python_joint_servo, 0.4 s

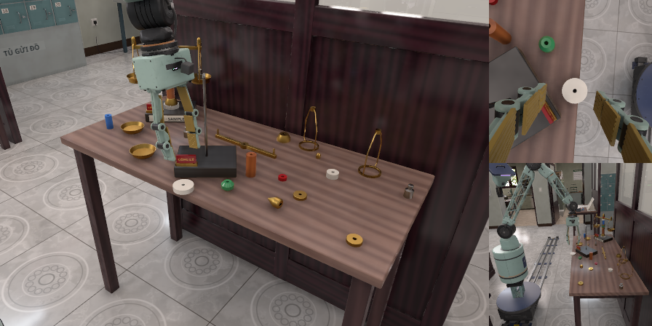R joints 4 28 119 -20 36 115, 653 -113 888, -4 -20 -98, -97 23 0, 78. Torso joints 11. Base. Camera -106 -638 1365, 79 35 -50, 42 -91 2
arm.servo_j([0.071, 0.493, 2.078, -0.349, 0.630, 2.016])
arm.gripper.move(0.078)
torso.move(0.011)
base.move(0.000, 0.000, 0.000)

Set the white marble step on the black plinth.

arm.servo_j([0.042, 0.550, 2.030, -0.407, 0.748, 2.372])
